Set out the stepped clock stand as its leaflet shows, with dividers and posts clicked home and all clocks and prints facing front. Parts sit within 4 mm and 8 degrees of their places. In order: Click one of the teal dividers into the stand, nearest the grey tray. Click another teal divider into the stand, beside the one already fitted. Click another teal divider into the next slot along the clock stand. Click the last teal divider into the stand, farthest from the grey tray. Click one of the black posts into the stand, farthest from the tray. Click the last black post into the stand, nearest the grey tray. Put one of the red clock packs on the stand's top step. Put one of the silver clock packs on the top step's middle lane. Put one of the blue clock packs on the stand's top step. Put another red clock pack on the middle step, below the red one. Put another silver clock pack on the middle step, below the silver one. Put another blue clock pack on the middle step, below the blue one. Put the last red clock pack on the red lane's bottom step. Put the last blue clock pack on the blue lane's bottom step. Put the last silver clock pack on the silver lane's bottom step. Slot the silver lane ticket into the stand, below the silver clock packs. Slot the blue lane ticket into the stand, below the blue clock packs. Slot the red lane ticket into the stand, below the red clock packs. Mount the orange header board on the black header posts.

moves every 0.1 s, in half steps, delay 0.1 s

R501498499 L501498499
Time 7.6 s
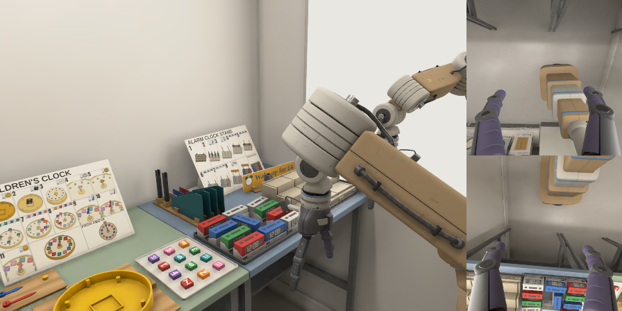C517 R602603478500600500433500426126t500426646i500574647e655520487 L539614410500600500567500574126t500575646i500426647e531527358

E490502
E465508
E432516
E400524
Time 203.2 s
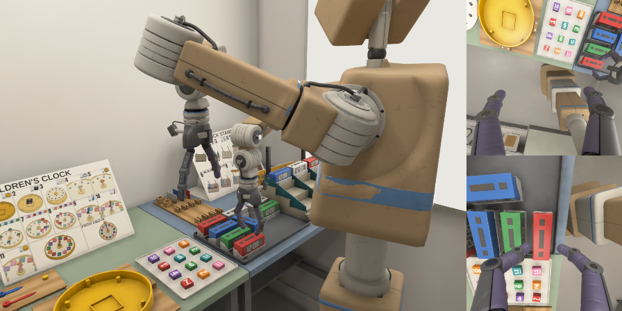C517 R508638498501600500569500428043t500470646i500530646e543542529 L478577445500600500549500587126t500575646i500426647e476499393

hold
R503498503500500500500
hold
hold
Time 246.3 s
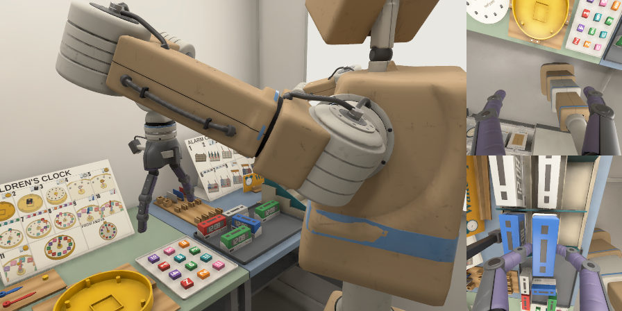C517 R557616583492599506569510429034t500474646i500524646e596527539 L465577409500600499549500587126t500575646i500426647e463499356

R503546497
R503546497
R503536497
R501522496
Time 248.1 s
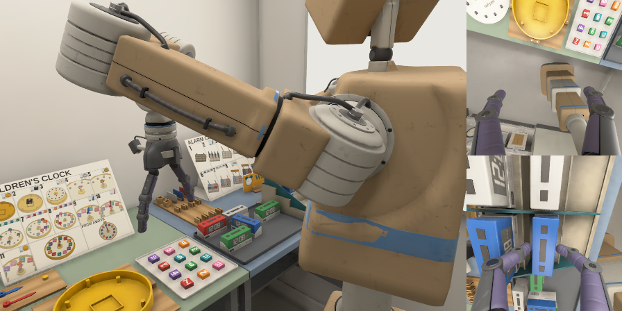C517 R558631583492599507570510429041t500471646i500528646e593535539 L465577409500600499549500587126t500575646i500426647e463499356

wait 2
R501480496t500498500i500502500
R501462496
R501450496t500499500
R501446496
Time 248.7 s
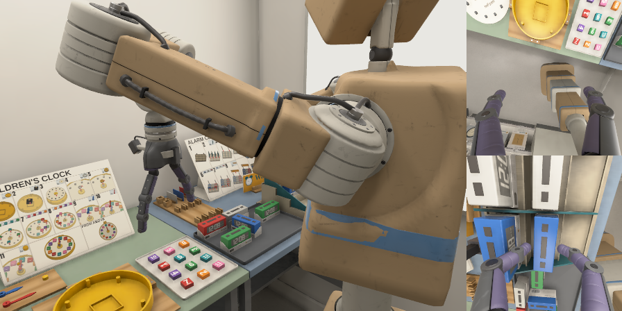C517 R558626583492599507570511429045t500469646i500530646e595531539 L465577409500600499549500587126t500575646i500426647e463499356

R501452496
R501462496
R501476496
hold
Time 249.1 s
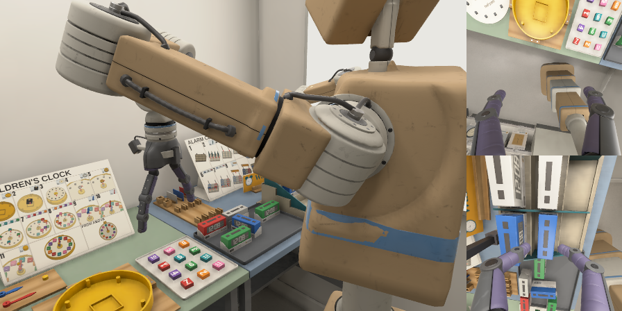C517 R558618583492599507570511429045t500469646i500530646e596528539 L465577409500600499549500587126t500575646i500426647e463499356

hold
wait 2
B500500501
B502501510
B506504526
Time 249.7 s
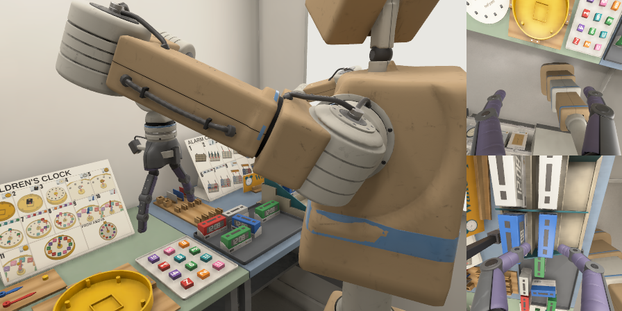C517 R557617583492599507570510430045t500469646i500530646e594528540 L465577408500600499549500587126t500575646i500426647e463499355

B510506543
B513508554
B514510560
B513509557
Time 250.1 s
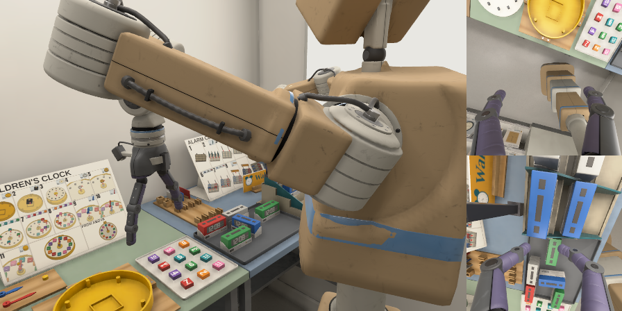C517 R531617581491599506578510438045t500469646i500530646e575528541 L460577396500600499538500592126t500575646i500426647e464500343

B511508550
B508505535
B504502517
R504498500
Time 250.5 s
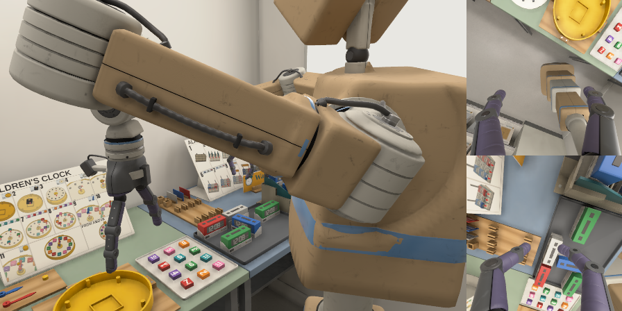C517 R499617572491599504586510450045t500469646i500530646e549528541 L456577379500600500524500597126t500575646i500426647e469499328

hold
hold
hold
R488506477501504498500
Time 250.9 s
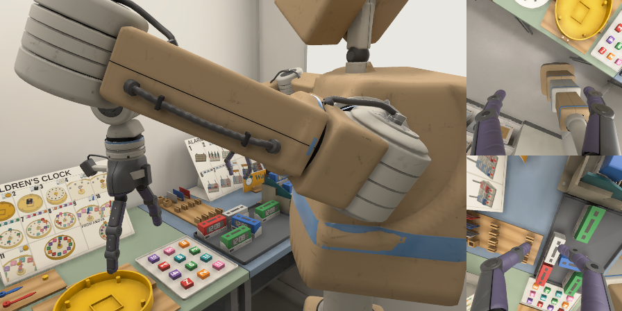C517 R500617573490599504586510450045t500469646i500530646e548528541 L457577380500600499524500597126t500575646i500426647e469499328

R477518456499508497500 L502498497
R465528438498512496500
R458536425498516496500
R452538419498518496500
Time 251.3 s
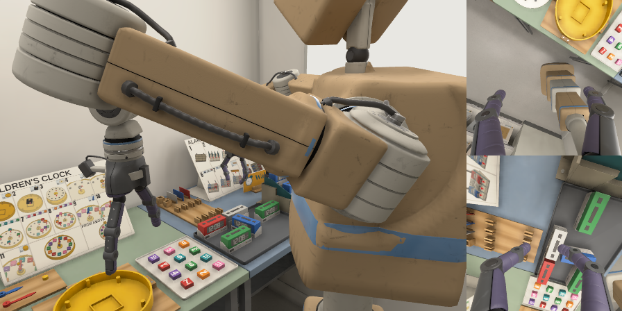C517 R493623563493600504583508444045t500469646i500530646e542531538 L456577380500600500524500597126t500575646i500426647e469499328

R452538416496516495500
R452538416496516495500
R452538419498516496500
R457532426498514496500
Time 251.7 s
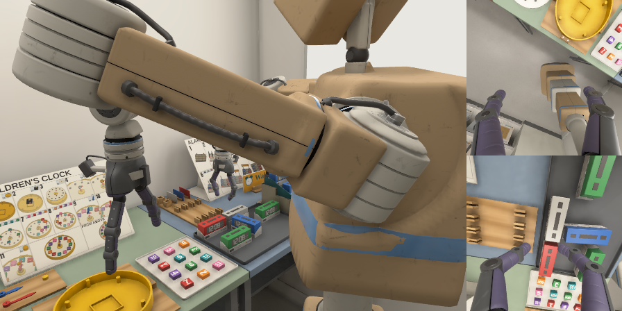C517 R482632546497600502575503434045t500469646i500530646e530537532 L456577380500600500524500597126t500575646i500426647e469499328

R466526439498512496500
R474518453498510499500
R483512465498506499500
R494504483
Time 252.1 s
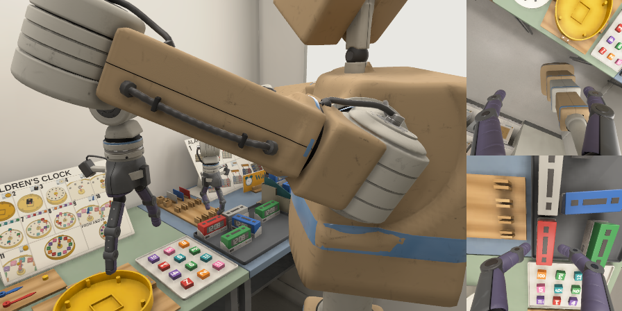C517 R475638534500600501569500428045t500469646i500530646e522541525 L456577380500600500524500597126t500575646i500426647e469499329

hold
hold
hold
hold
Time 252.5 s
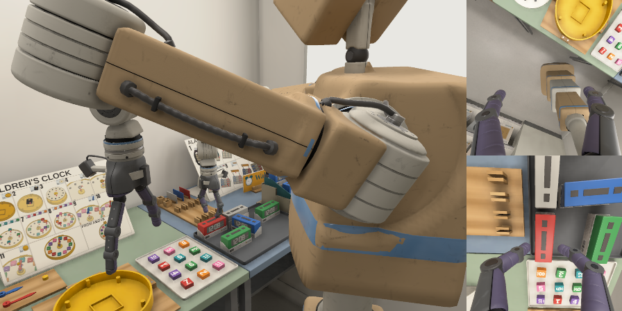C517 R474638533500600500569500428045t500469646i500530646e521541525 L456577380500600500524500597126t500575646i500426647e469499329

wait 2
R502508497500502500500
R505522496
R505524496
R504518498
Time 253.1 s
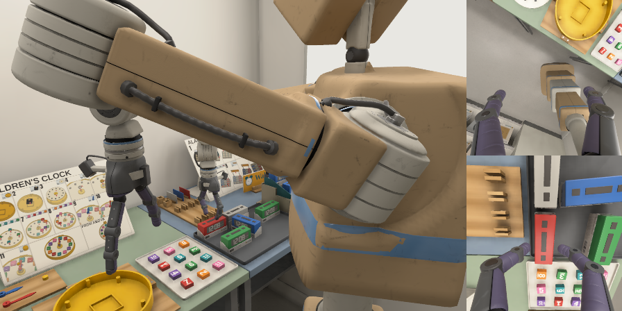C517 R474641533501600500569500427045t500469646i500530646e520543524 L456577380500600500524500597126t500575646i500426647e469499329

R502514497
R503516495
R502516497
R504514498
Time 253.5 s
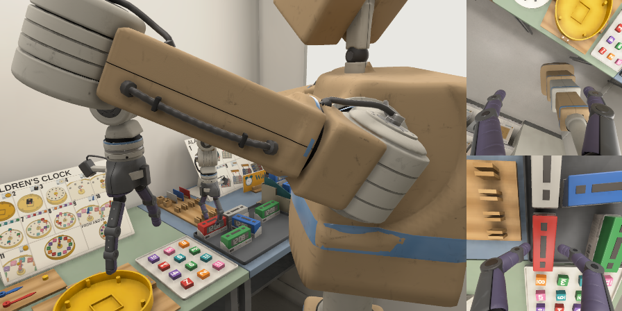C517 R475646533501600500569500427045t500469646i500530646e519546522 L456577380500600500524500597126t500575646i500426647e469499329

R504506498
hold
R502496497
hold
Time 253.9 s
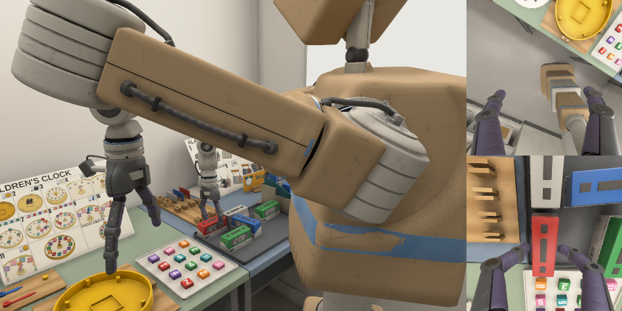C517 R474648533500600500569500427045t500469646i500530646e519548521 L456577380500600500524500597126t500575646i500426647e469499329

Rt500505500i500496500
hold
Rt500505500i500496500
Rt500499500i500496500
Rt500499500i500496500
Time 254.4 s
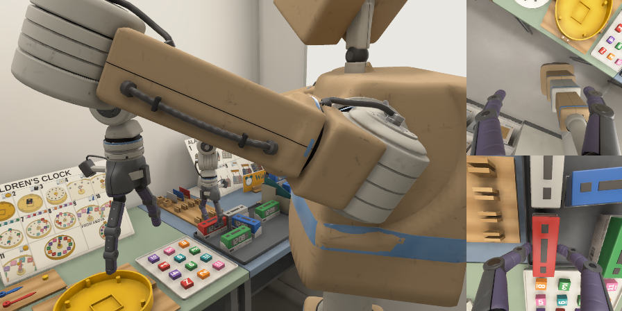C517 R474648533500600500569500427037t500473646i500527646e519548521 L456577380500600500524500597126t500575646i500426647e469499329

Rt500503499i500497499
Rt500509498i500491498
Rt500513496i500485495
Rt500513497i500483495
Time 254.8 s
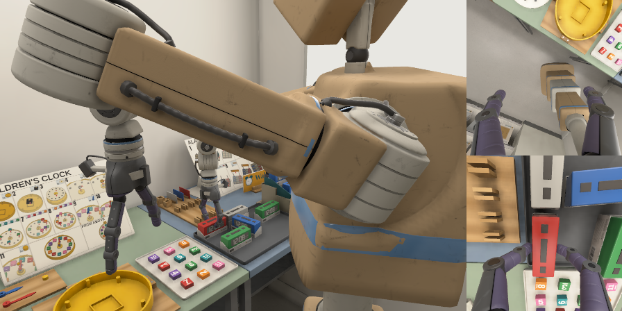C517 R474648533500600500569500427035t500474646i500525646e519548521 L456577380500600500524500597126t500575646i500426647e469499329

Ri500482495
Rt500512497
hold
hold
R504482498
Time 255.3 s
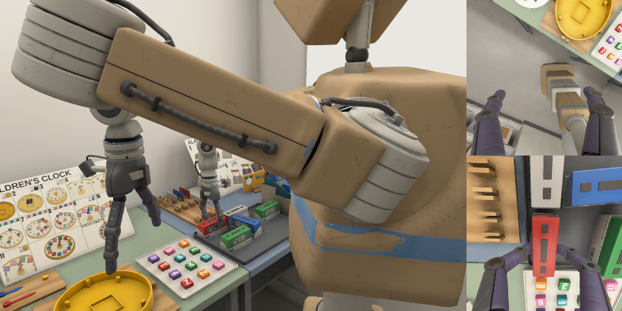C517 R474648533500600500569500427034t500475646i500525646e519548521 L456577380500600500524500597126t500575646i500426647e469499329

R504468498
R504454498
R505440496
R505420496
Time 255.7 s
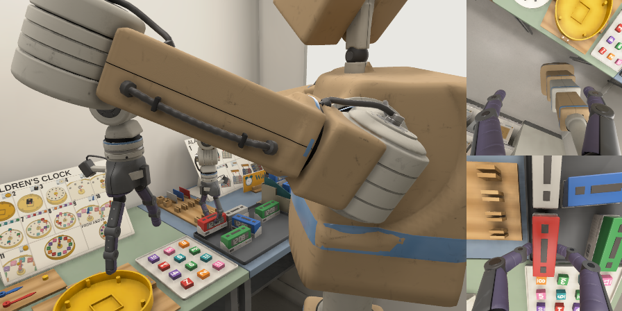C517 R474643533500600500569500427034t500475646i500525646e520544524 L456577380500600500524500597126t500575646i500426647e469499329

R504404498
R513400501500498500500e514436520
R526406506500496500500e526434522
R555432521500492500500e549450531
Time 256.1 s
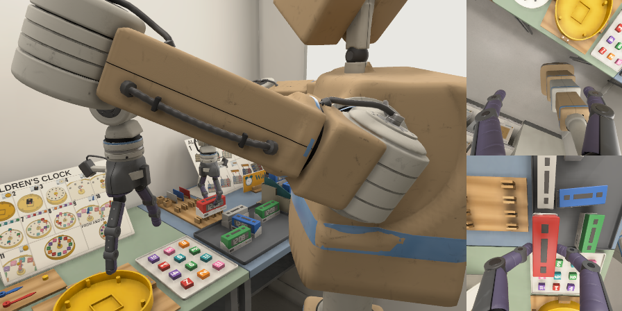C517 R475624533499600501569501428034t500475646i500525646e525532529 L456577380500600500524500597126t500575646i500426647e469499329

R580460533502486501500e574472541
R593480538502482501500e589490542
R592488537502484501500
R581490531502486501500
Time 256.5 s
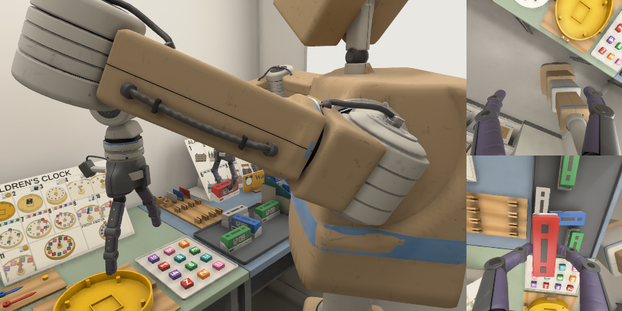C517 R490615540498600502575503434034t500475646i500525646e542525538 L457577380500600500524500597126t500575646i500426647e469500329

R568492526502488501500
R552494519502490501500
R539494513502492501500
R520494505
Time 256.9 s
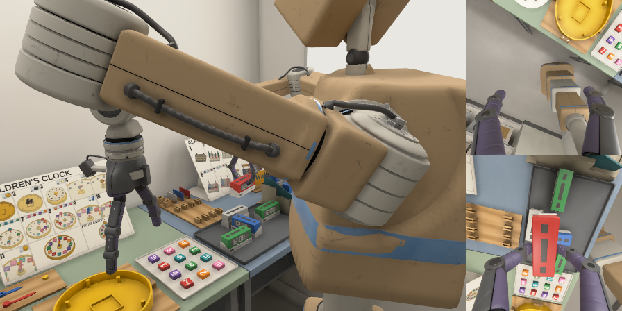C517 R506614547496600503582505442034t500475646i500525646e560527543 L456577380500600500524500597126t500575646i500426647e469500328

hold
hold
hold
hold
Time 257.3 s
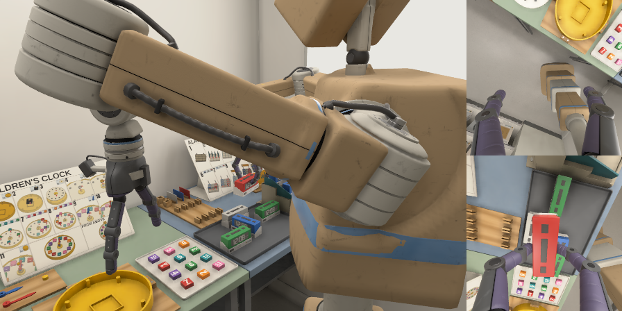C517 R507613547496600503582505443034t500475646i500525646e561527543 L456577380500600500524500597126t500575646i500426647e469500328

hold
B496495490
B489486472
B483479457
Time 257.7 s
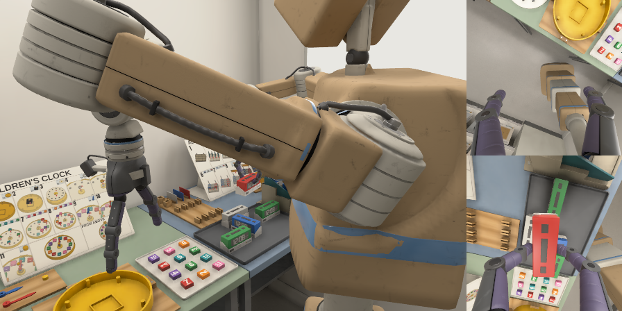C517 R515613550496600504580505440034t500475646i500525646e569527545 L457577384501600500528500596126t500575646i500426647e469500334

B479475447
B479476448
B482479456
B490486472
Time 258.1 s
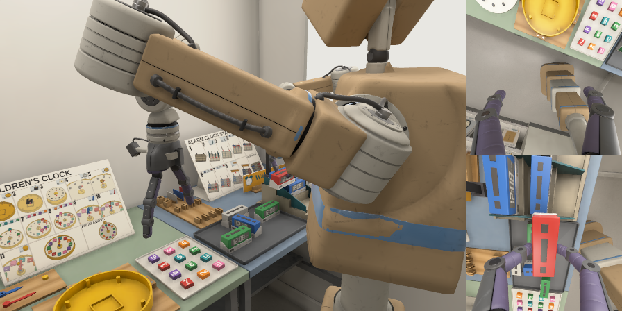C517 R550614564496600504570505429034t500475646i500525646e600527549 L469576408500600499542501591126t500575646i500426647e471500355

B498492485
B506487481
B513475466
B517466453
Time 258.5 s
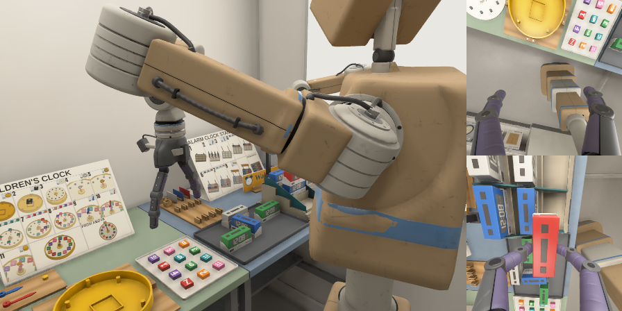C517 R557612567497600505566506425034t500475646i500525646e606527551 L468577416501600500546499589126t500575646i500426647e470500362

B519462447
B518464449
B515472460
B508485479
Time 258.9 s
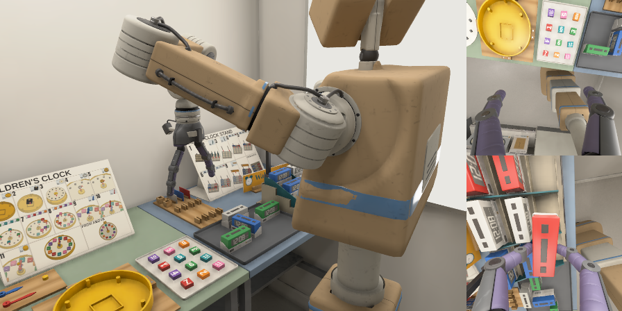C517 R585614589497600504553505416034t500475646i500525646e632527562 L473577455500600499560501580126t500575646i500426647e464500401

hold
hold
hold
hold
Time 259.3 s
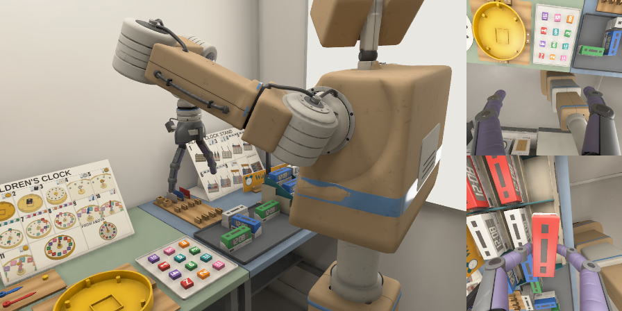C517 R586613587497600505553506415034t500475646i500525646e634527563 L472577454500600500561500579126t500575646i500426647e463500402

hold
hold
hold
hold
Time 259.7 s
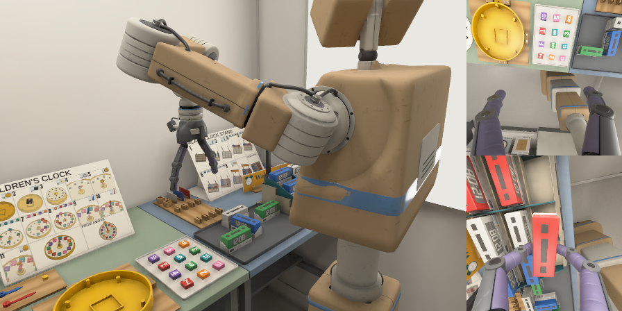C517 R587614589497600504552505415034t500475646i500525646e634527563 L473577456500600499561501579126t500575646i500426647e464500403

hold
R517496510502496500500
R535494526502492500500
R552492542502490502500
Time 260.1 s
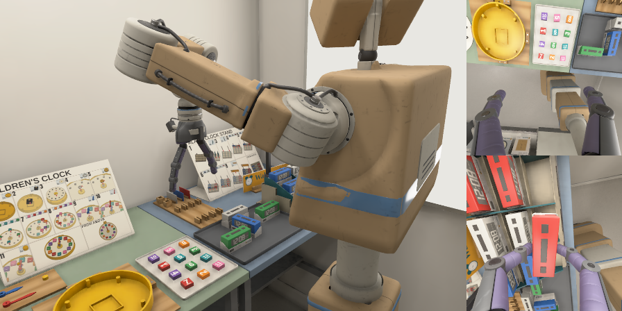C517 R589613590497600505554506416034t500475646i500525646e634527563 L472577455500600500561500579126t500575646i500426647e464500403

R563490551504486502500
R568488556504484502500
R568490554504484502500
R566498554506484503500
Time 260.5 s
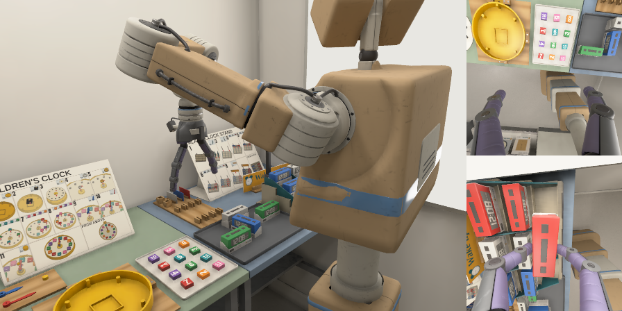C517 R602612602494600506563508422034t500475646i500525646e640529560 L473577455500600500561500579126t500575646i500426647e464500403

R557510547506484501500
R539532529
R515546510
R504542500
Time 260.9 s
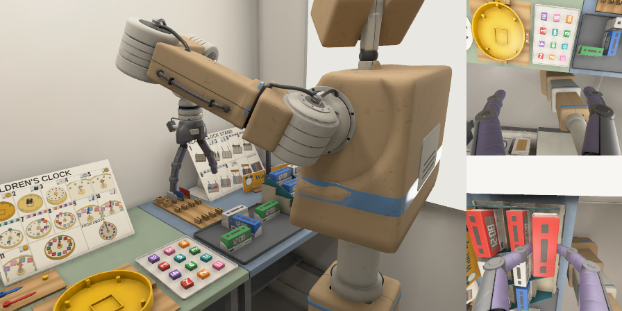C517 R613619611493599507569510428034t500475646i500525646e640531561 L473577455500600500561500579126t500575646i500426647e463500403

R500528496502500500500
R501514494
hold
hold
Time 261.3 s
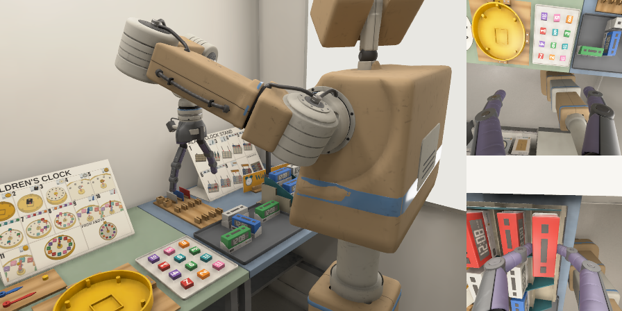C517 R613624611493599508569510428034t500475646i500525646e640532561 L473577455500600500561500579126t500575646i500426647e463500403

hold
hold
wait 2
R498514498
R498534500502500498500
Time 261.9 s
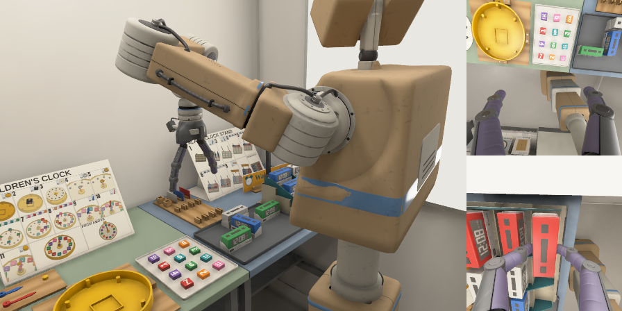C517 R612624611493599508569511428034t500475646i500525646e640532561 L473577455500600499561500579126t500575646i500426647e463500403

R500546498
R498548496
R500536496
R500522496
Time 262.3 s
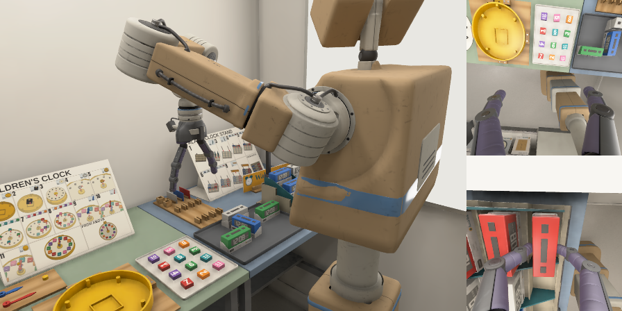C517 R612635612494599508569510428034t500475646i500525646e636535562 L473577455500600499561500579126t500575646i500426647e464500403

R500516496
R500510496
R500504496
hold
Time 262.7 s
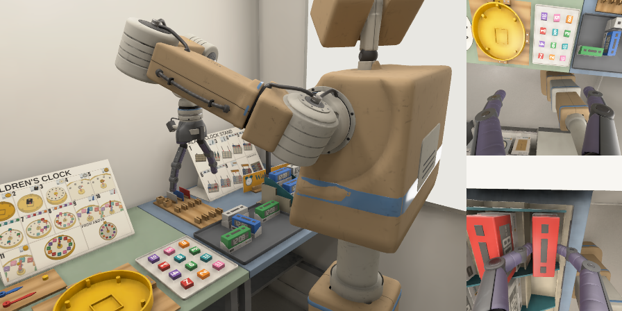C517 R612639612494599509569511429034t500475646i500525646e634537563 L473577455500600500561500579126t500575646i500426647e463500403

hold
Rt500509498i500486496
Rt500503499i500495499
Rt500499500i500501500
Rt500497500i500503500
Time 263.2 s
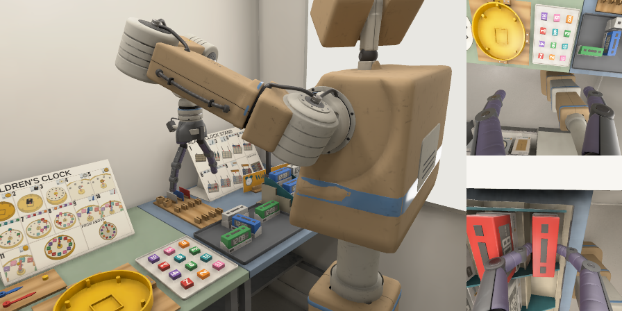C517 R612639612494599509569511429035t500474646i500525646e634537563 L473577455500600499561500579126t500575646i500426647e464500403

Rt500497500i500504500
hold
hold
hold
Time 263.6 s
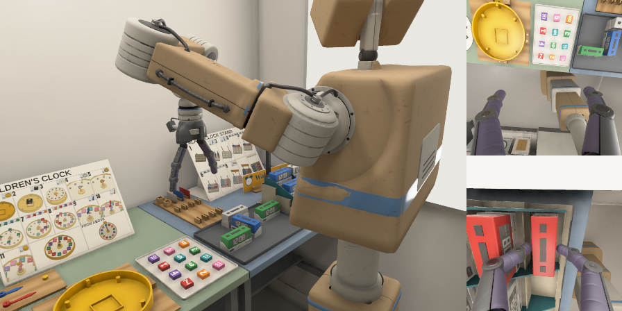C517 R612639612494599509569511428042t500470646i500529646e634537563 L473577455500600499561500579126t500575646i500426647e464500403

hold
hold
R500478496
R500458496
R497440490
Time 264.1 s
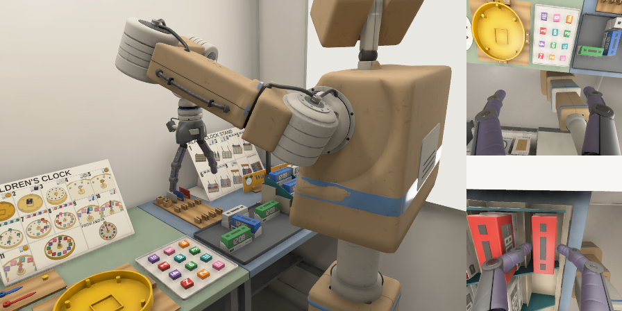C517 R612635612494599509569511428043t500470646i500530646e636536562 L473577455500600499561500579126t500575646i500426647e464500403

R493434475500502500500
R483456442498516500500
R474484410496530500500
R467500398496534498500
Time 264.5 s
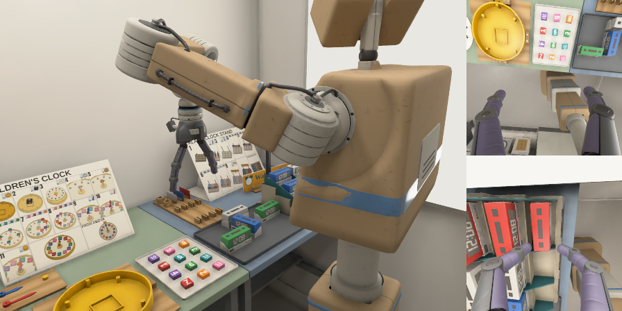C517 R609626601495599509561511421043t500470646i500530646e645533558 L473577455500600499561500579126t500575646i500426647e463500403

R464506393496534498500
R458508394496534500500
R451508400496534502500
R442508407496534500500
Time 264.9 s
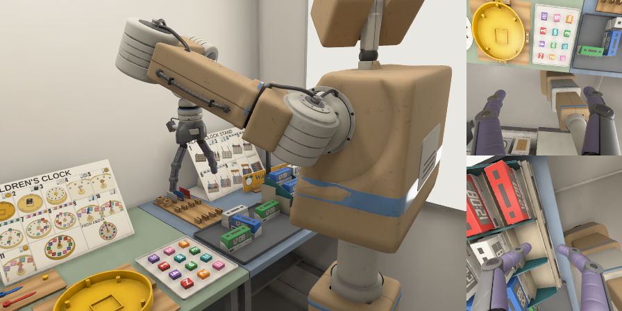C517 R601628582498600509542509410043t500470646i500530646e647534557 L473577455500600499561500579126t500575646i500426647e464500403

R436508412494536499500e434496533
R427510417494536499500e415496535
R422508425496534502500e406496531
R420508426496534502500e397502524
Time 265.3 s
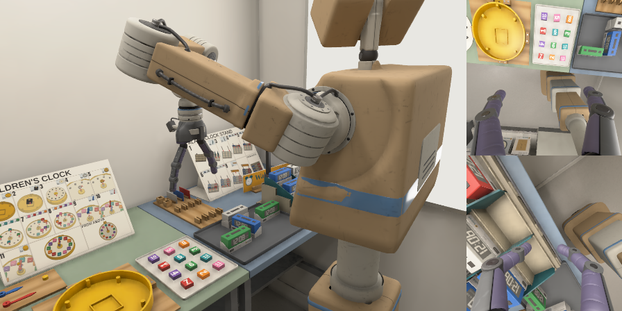C517 R586631564500600507517507402043t500470646i500530646e634533563 L473577455500600499561500579126t500575646i500426647e464500403

R417506432496534502500
R413508436496534502500
R410508441498534502500
R408506445498534500500
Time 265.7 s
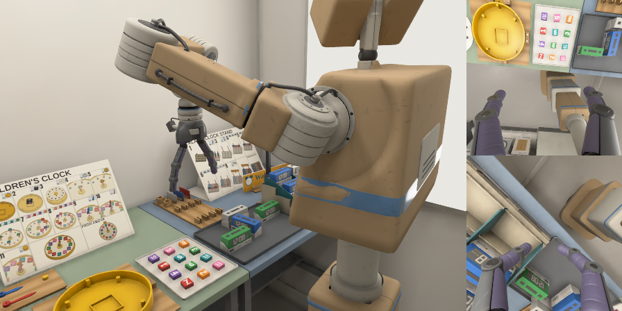C517 R568633550501600505491505401043t500470646i500530646e611535566 L473577455500600499561500579126t500575646i500426647e464500404

R405506449496532502500
R402506457498530502500
R401506465498530502500
R398504474498528502500e412508460
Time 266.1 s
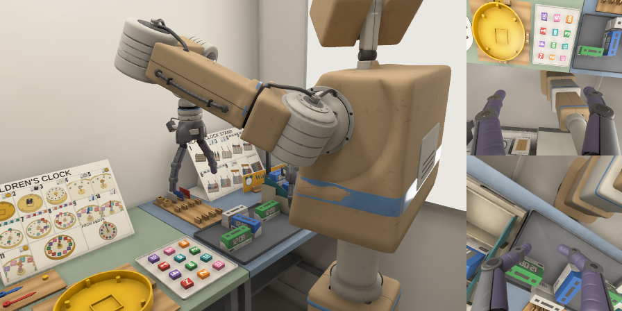C517 R544635539502600502465503406043t500470646i500530646e583540560 L472577455500600499561500579126t500575646i500426647e464500404

R396504480500528504500e415506454
R395504484500526504500
R401504487500524502500
R411504490500522502500
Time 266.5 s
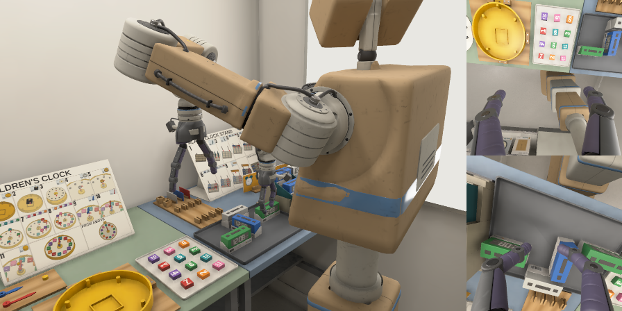C517 R523637536501600501449501414043t500470646i500530646e569541552 L472577455500600500561500579126t500575646i500426647e464500403

R424502491500520504500
R440500493500516504500
R460500495502510502500
R482500498
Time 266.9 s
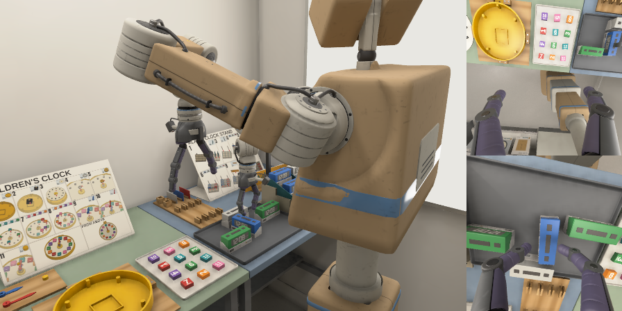C517 R507638534501600500437500422043t500470646i500530646e554544537 L472577455500600500561500579126t500575646i500426647e464500403

R496498500
hold
hold
hold
